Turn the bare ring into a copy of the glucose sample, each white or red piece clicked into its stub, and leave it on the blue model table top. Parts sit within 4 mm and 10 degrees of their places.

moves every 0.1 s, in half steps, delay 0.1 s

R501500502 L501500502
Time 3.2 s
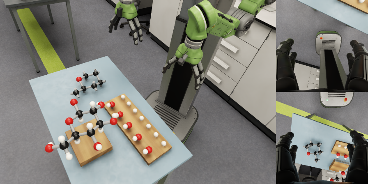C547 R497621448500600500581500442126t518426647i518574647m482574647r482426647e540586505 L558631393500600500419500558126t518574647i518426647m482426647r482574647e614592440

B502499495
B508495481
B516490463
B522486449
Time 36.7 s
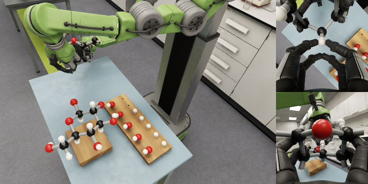C547 R445626412494458410401512501093t517443646i518552645m482553645r482451645e516634504 L445628394500594535598507479014t519514646i518484647m482494643r482506643e516578401

L502486485i500498500m500498500r500502500
L506476471496502501500t500505500i500495500m500493501r500507501
L527474461486504505500t500511500i500489500m500484502r500516502
Re498500501 L552478457477506507500i500491500m500484502r500516502e545502506
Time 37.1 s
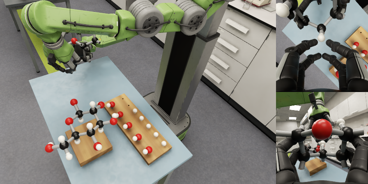C547 R445626413494458409401512501093t517443646i518552645m482553645r482451645e516634504 L445625390500594534597507479020t519517646i518481647m482491644r482509644e515575400

L576492463470510508500m500487502r500513502
L590504472463512509500
L596514482460512509500t500501500m500496501r500504501
L596522488461510507500
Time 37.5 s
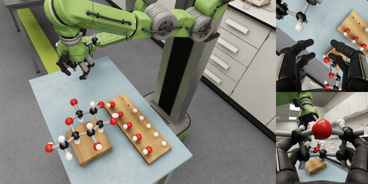C547 R445626413494458409401512501093t517443646i518552645m482553645r482451645e516634504 L459623382495599512595509471038t518527646i518473647m482475646r482525646e531581405

Re496500498 L596532488461510507500e600574548
L600544490464512508500
L601552491466510506500
L601560491470508505500
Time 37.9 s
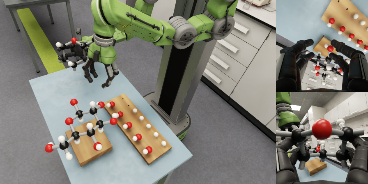C547 R445626413495458409401512500093t517443646i518552645m482553645r482451645e516634504 L483631378486597481592505460039t518527646i518473647m482473647r482527646e560601419

L600568492474506504500
L593576493481504503500
L583578494486504502500
L565576496490502501500
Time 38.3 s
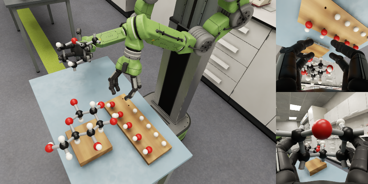C547 R445626413494458409401512501093t517443646i518552645m482553645r482451645e516634504 L501644376482592467590502456039t518527646i518473647m482473647r482527646e579610427

L548570498
L528556499497500500500
R501498502 L514542501
L506522500
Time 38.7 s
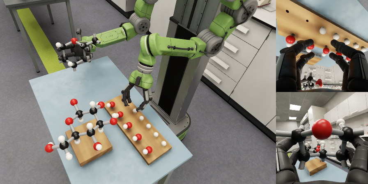C547 R445626412494458409401512501093t517443646i518552645m482553645r482451645e515634503 L511659375481591462589500455039t518527646i518473647m482473647r482527646e591615433

hold
hold
hold
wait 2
L498500501
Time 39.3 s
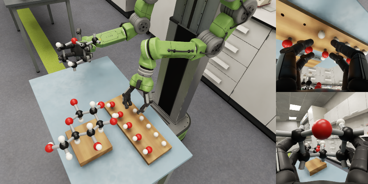C547 R445626413494458409401512501093t517443646i518552645m482553645r482451645e516634504 L512662375481591462589500455039t518527646i518473647m482473647r482527646e592616434

hold
L501498502
hold
hold
L501522502t500497500i500504500m500503500r500497500
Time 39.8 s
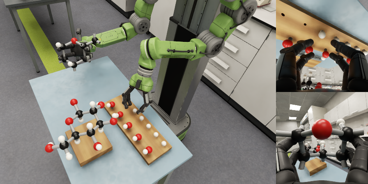C547 R445626413494458409401512501093t517443646i518552645m482553645r482451645e516634504 L512662375481591462589500455039t518527646i518473647m482473647r482527646e592616434

L500544500501500502500t500492500i500509500m500509500r500491500
L500534500t500489500i500512500m500512500r500488500
L501512502t500489500i500512500m500512500r500488500
Lt500499500i500503499m500503499r500497499
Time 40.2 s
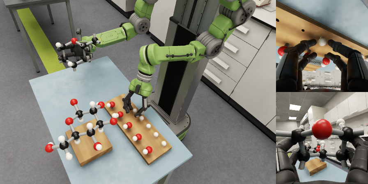C547 R445626412494458409401512501093t517443646i518552645m482553645r482451645e516634504 L511669375481591463589500455021t519518646i518482647m482482647r482518647e592618434

Lt500496498i500508497m500507497r500493497
L501500502t500492497i500513495m500511496r500490496
Lt500490497m500512496r500489496
Lm500508497
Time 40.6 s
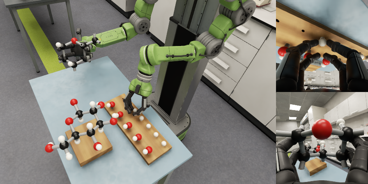C547 R445626413494458409401512501093t517443646i518552645m482553645r482451645e516634504 L511669375481591463589501455015t519516646i518485646m482492644r482509644e592618434

Li500512495
R501498502 L503498500i500513495
R497500505 L503494500
R492502509501502502500 L501490502
